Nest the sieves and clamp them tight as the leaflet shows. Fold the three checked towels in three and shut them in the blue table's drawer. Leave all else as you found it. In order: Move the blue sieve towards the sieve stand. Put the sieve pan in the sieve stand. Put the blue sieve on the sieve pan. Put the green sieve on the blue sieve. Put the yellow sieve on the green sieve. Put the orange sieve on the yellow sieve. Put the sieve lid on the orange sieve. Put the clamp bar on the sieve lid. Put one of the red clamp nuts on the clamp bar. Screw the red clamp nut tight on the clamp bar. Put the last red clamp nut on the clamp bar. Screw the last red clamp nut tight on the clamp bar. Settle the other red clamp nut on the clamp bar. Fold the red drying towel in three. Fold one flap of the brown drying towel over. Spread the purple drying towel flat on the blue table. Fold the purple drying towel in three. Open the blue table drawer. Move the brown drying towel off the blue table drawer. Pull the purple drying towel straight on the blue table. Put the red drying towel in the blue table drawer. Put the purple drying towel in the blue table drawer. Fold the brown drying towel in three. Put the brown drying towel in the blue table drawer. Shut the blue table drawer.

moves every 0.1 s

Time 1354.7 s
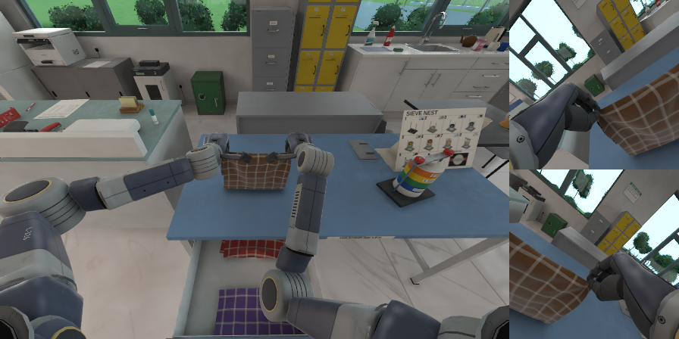C544 R534609383500588547500453588000t518551620i524558626m504550623r487549622l472551609e518619276 L474609382500588547501547412000t517451621i521441627m505449624r487450621l472449610e403575301 E500544

R501507475 L500507475
R501508475 L501507475
R501509475 L501509475
R500510475 L501510475e496507494
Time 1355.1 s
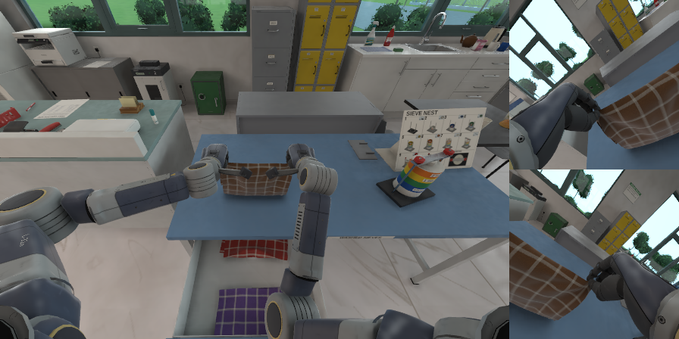C544 R534613372500588547500453588000t518551620i524558626m504550623r487549622l472551609e521625266 L474613372500588547501547412000t517451621i521441627m505449624r487450621l472449610e400578297 E500544

R501511475 L501510475e496506494
R501511475 L501510475e495508493
R501511475 L500511476e497510493
R500511476499500500500 L501512476499500501500e498508495
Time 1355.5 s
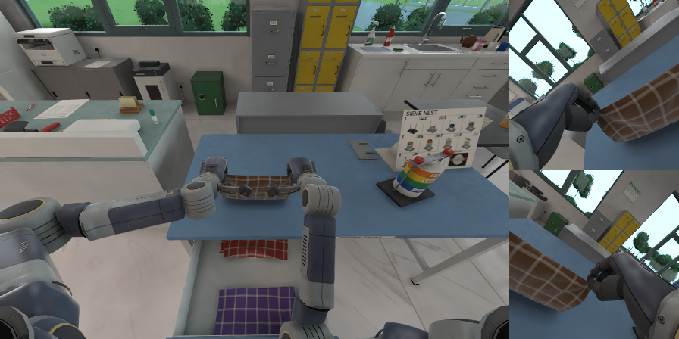C544 R534618362500588547500453588000t518551620i524558626m504550623r487549622l472551609e528632255 L474618362500588547500547412000t517451621i521441627m505449624r487450621l472449610e398581294 E500544

R500512477498500500500 L501512476498500501500e498507495
R501513477497500500500 L501512477497500500500e498507495
R501514477497500500500 L501513477497500500500e498508495
R501514477497500500500 L501513477497500500500e499508495
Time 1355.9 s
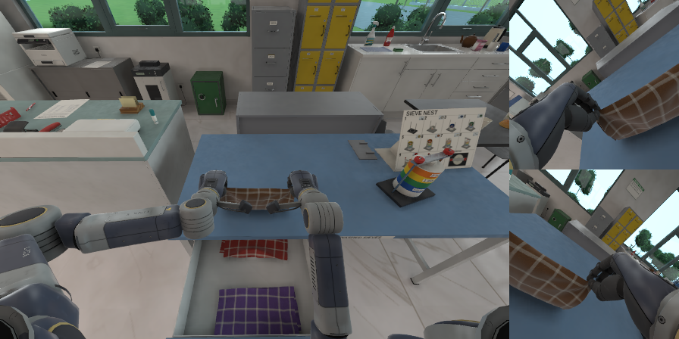C544 R534624352500590544500456590000t518551620i524558626m504550623r487549622l472551609e538636246 L474623352500590543500543410000t517451621i521441627m505449624r487450621l472449610e397584292 E500544

R501513477497500500500 L500513478497500500500e499508494
R500513478496500500500 L501513479497500500500e499507495
R500514479495500500500 L501514479495500500500
R501514480494500501500 L500514480494500500500
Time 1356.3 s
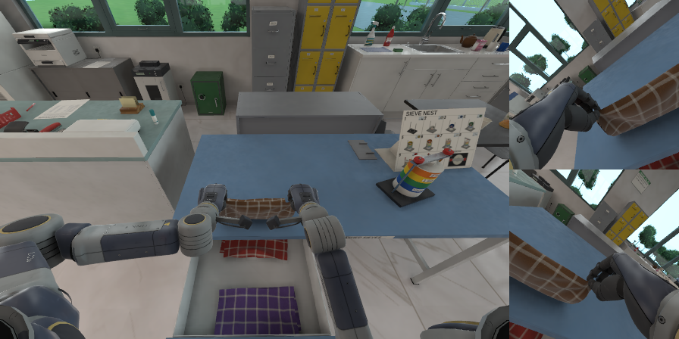C544 R534630343500593538500462593000t518551620i524558626m504550623r487549622l473551609e553637239 L474630343500593538500538407000t517451621i521441627m505449624r487450621l472449610e396588290 E500544

R501515481494500501500 L500515480494500501500
R500514481494499500500 L501515481494500500500
R500514481493499500500 L501514482494500500500e500504498
R500513483494500500500 L500512483494500500500e500502499
